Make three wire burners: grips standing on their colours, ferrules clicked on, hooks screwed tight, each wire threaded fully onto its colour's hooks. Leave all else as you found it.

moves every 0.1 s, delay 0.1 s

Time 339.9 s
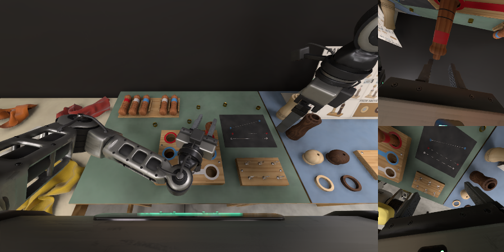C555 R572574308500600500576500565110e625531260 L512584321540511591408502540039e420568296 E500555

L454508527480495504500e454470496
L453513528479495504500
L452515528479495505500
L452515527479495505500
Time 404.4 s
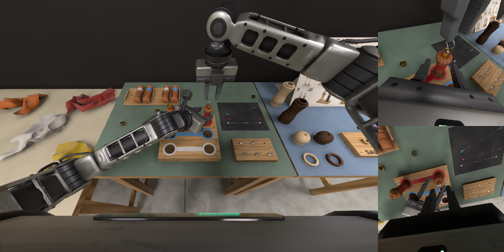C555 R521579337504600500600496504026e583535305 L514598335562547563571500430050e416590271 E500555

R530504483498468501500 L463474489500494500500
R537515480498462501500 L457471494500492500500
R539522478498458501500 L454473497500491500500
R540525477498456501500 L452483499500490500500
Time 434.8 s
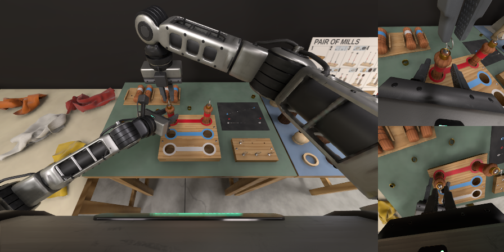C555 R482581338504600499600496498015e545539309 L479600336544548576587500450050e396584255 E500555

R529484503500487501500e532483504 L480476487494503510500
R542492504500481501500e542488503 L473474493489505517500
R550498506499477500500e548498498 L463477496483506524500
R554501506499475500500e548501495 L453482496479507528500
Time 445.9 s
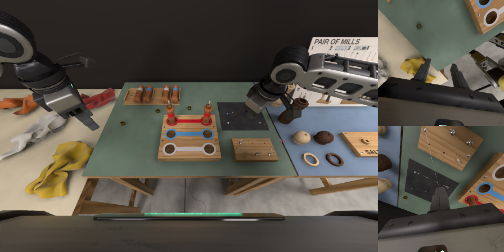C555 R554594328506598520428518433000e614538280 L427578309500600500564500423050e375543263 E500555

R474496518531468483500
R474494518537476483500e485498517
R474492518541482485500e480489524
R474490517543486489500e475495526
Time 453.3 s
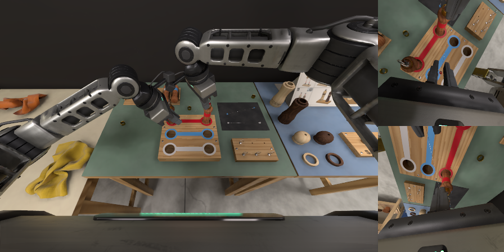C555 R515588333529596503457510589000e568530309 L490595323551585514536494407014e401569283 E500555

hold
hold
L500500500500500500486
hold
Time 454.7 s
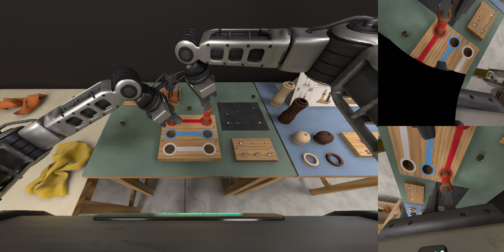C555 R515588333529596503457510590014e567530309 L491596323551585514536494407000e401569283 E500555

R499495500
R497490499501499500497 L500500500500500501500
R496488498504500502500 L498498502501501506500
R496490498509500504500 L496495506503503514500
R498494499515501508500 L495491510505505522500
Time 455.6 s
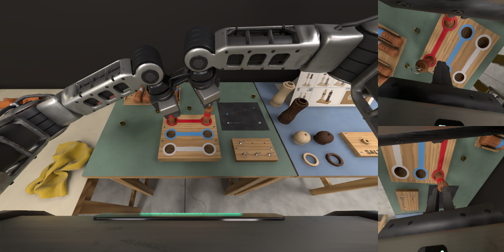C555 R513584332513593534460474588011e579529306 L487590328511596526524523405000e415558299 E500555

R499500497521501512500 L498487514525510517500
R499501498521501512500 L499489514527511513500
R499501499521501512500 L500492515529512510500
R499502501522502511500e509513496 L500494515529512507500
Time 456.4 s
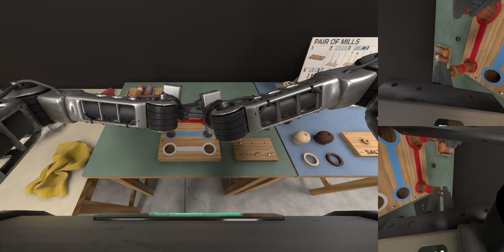C555 R513585331488554583483416552011e588541301 L487584341508547588486588454000e410554299 E500555

R500501500521501512500 L502507508527509490500e486518484
R501501500517501509500 L501508503523505489500e494521486
R500500500513501507500 L500506499518502490500e501519490
L500504498512500492500
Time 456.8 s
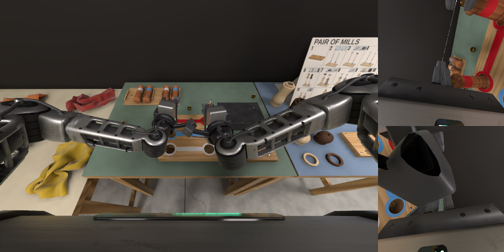C555 R513586331483528595498404528011e588550299 L488587343522510597496599490000e407562293 E500555

R500500500502500501500 L499503497507498495500
hold
hold
hold
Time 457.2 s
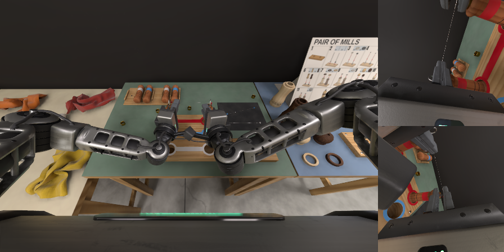C555 R513586331483524596500403524011e588550299 L488588342521500598502600499000e408565292 E500555

hold
hold
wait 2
R500500501
hold
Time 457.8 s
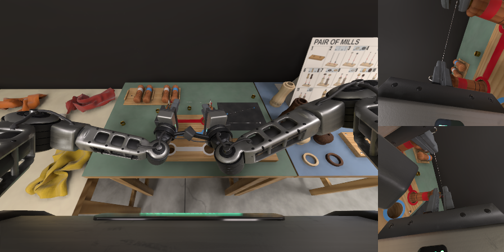C555 R513586331483524596500403524011e588550299 L488588342521500598502600499000e408564292 E500555

R500500501
hold
hold
L500499499497500501500
L501499498495500502500
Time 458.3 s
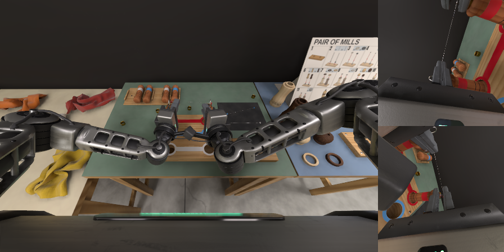C555 R513586332483524596500403524011e588550299 L488588342521501598502600499000e408564292 E500555

L501499498496500501500
L500500498
L498500497
L498500496
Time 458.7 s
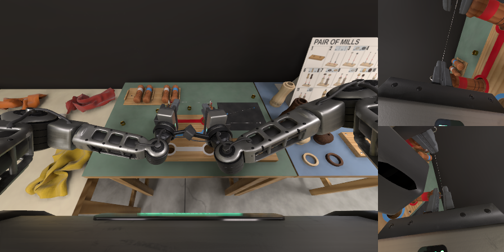C555 R513586332483524596500403524011e588550299 L487588341521506598501600494000e407564292 E500555

L499500496500498501500
L500500496500497501500
L500499496500497500500
L499499497500497500500
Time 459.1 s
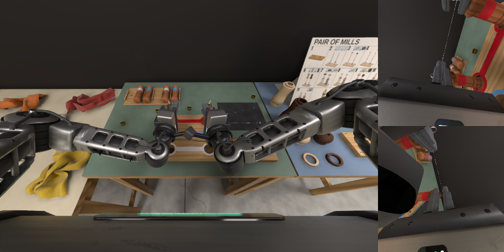C555 R513586332483524596500403524011e588550299 L487588340517506598500600494000e408565292 E500555

hold
hold
L500500500
hold
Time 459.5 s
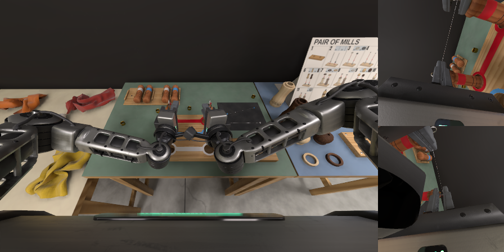C555 R513586332483524596500403524011e588550299 L487588339516506599500600494000e409565292 E500555

hold
R500500503 L500500499495500500500
R499501506 L500500499491500500500
R499502509 L500500499489500500500
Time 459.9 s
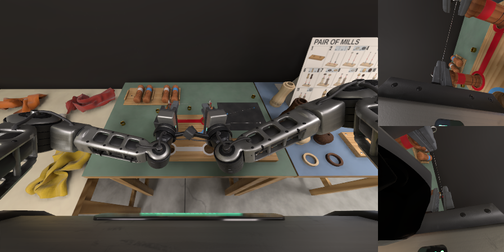C555 R513586333483524596500403524011e588550299 L487588339516513598500599487000e408565292 E500555

R499502511 L500500499490500501500e497491504
R498502512500501501500 L500500499493500501500
R498503511
R498503509
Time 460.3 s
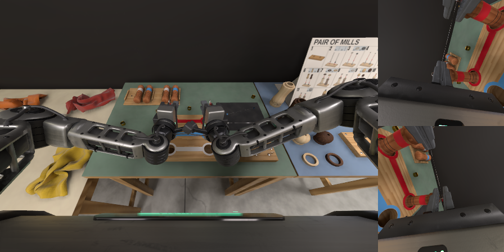C555 R512588338483523596501403524011e587550300 L487588338515523596499597477000e408562293 E500555

R499502507
hold
R500500501500500500489
hold
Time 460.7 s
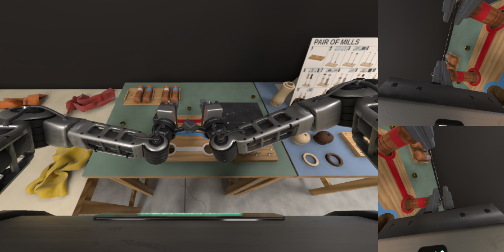C555 R512588339483523596501403524008e587550300 L487588339515523596499597477000e408562293 E500555

hold
R500500500
R500500500499500500500 L500500500499500500500
R500500499491500500500 L499500500492500500500
R500501498482500500500e506485501 L499500499483500499500
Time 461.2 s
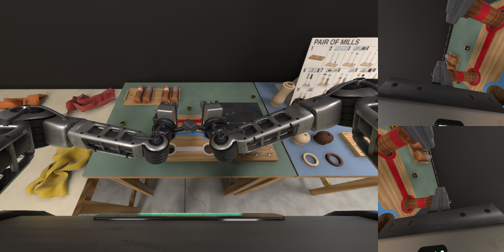C555 R512588339483526595501403526000e587550300 L487588338515525596499597475000e408562293 E500555

R500501498474500500500 L499501498474500500500
R500501497469500499500 L499501497469500500500
R500501497469500500500e507472501 L499500497469499500500
R500501496471500500500 L498500497470499500500
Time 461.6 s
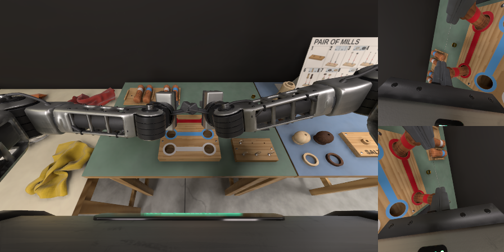C555 R511588338483564575501424565000e591538300 L487588338515563576500577437000e406554296 E500555

R500500496472500500500 L499500497471500500500
R500500496471500500500 L499500497471500500500
R501500497470500500500 L499500497470499500500
R500500497468500500500 L498500497469499501500
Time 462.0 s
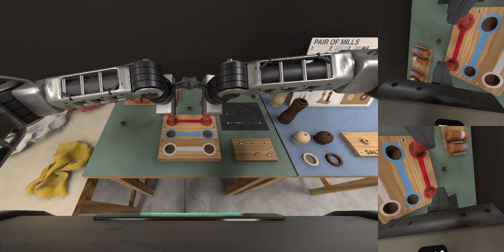C555 R511588337483589542501457590000e591531301 L486587337515589543500544410000e408548299 E500555

R500499497468500499500 L498499497468500501500
R501499497468500499500 L498499497468500500500
R501499497468500499500 L499498497468499500500
R501499497468500500500 L499499498468499500500
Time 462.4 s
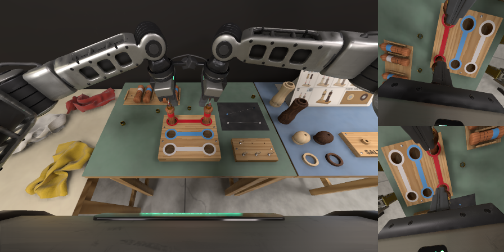C555 R511587336483598497501503600000e584531304 L486586335515599498500498400000e415546303 E500555

R501499497468499500500 L499499499468500500500
R501498497470499500500 L499498499470500501500e528492510
R501499498481500500500 L498499499481500501500
R501500499 L499500499494500501516
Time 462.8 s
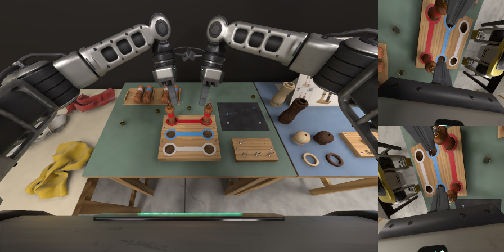C555 R511586335482589459499542591000e573535308 L486585335515590460500459409000e426544307 E500555

hold
R501500500500500499500
L499501501500499500500
L499501501503500500500
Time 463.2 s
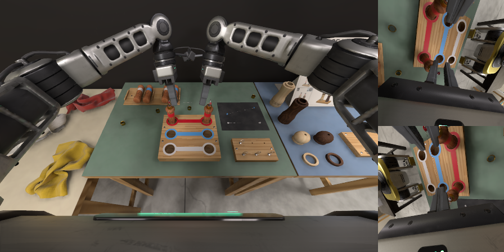C555 R511586335482589458500543590000e573535308 L486585335515590460501459409016e426544307 E500555

L500502502516501499500
L501503503531502498500
L500502504540503497500
L501501504546504496500
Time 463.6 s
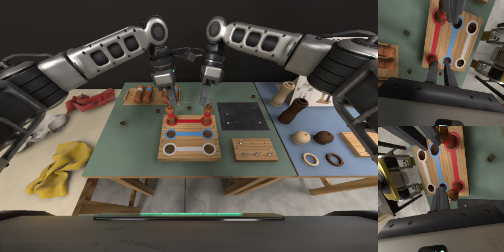C555 R511586335482589458500543590000e573535308 L486586336517599497498497400016e415544304 E500555

L502500504548504495500e464500481
L502499503544504495500e470502482
L502498503540504496500
R500501500 L502499502537504497500
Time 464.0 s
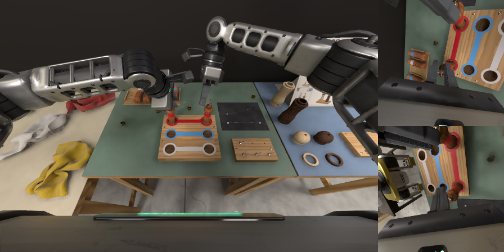C555 R511586335482589458500543590000e573535308 L486586338523583550495553415016e404545298 E500555

L502498502536503497500
L501496503535503497500
L501496503535503497500
L501496502535502497500e497527483
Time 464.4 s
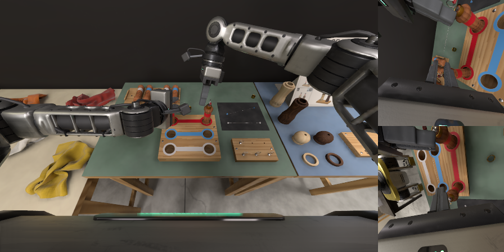C555 R511586335482589458500543590000e573535308 L487586338531541586495591459016e398558289 E500555

L501496502535502497500e500525485
L501495501536503497500e503524486
L501497499528502498500e504518490
L501498498514502499500
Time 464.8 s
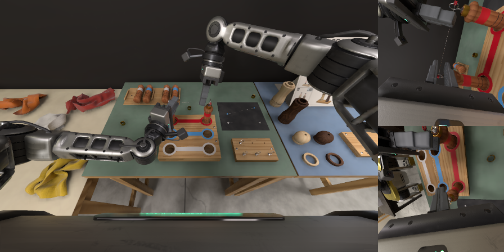C555 R511586335482589458500543590000e573535308 L487585338534496594499600505016e399567283 E500555

L501498499505501500484
L500499501501500500500
hold
hold
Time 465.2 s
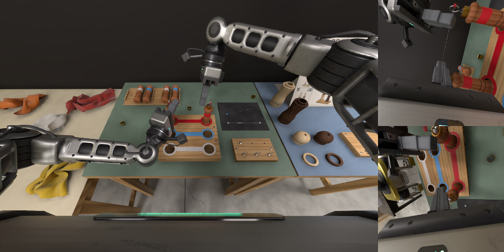C555 R511587335482589458500543591000e573535308 L488585338535492593499600509000e399568283 E500555

L500499500
hold
hold
hold
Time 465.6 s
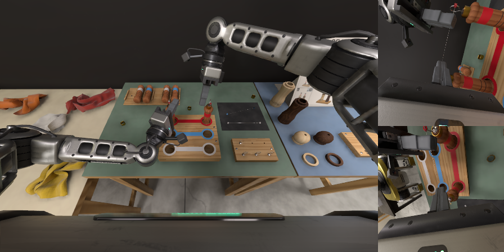C555 R511587335482589458500543590000e573535308 L488584338535492593499600509000e399568283 E500555

R500500500500500500516
hold
hold
hold
R500501501509500500500
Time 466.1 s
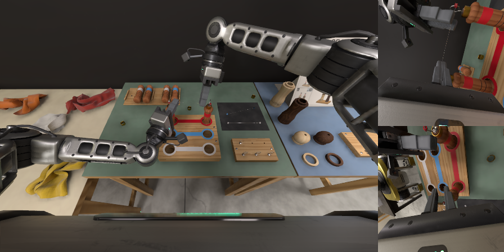C555 R511587335482589458500543590016e573535308 L488584338535492593499600509000e399568283 E500555

R501502503524499501500e530489491
R502501504535498503500
R501500504539498504500
R500500504541498503500e534490485
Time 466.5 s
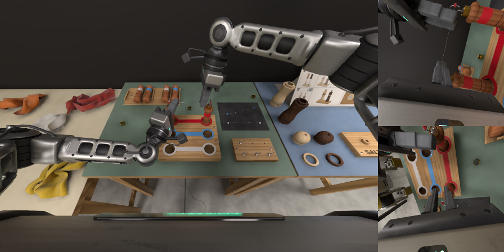C555 R511587336481598494498506600016e586531303 L488584338535492593499600509000e399568283 E500555

R500500503541498503500e527491486
R500499502539497503500
R500498502536497503500
R500498503534498503500
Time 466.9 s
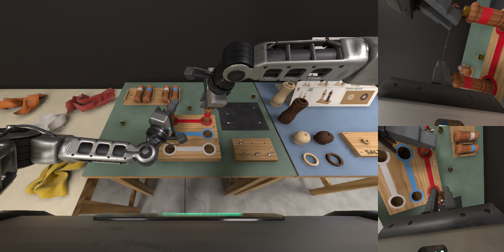C555 R512587337477587543496455589016e594529299 L488584338535492593499600509000e399568283 E500555

R500498504534498503500
R499497504535498503500
R500496503535498503500
R500496502535498503500
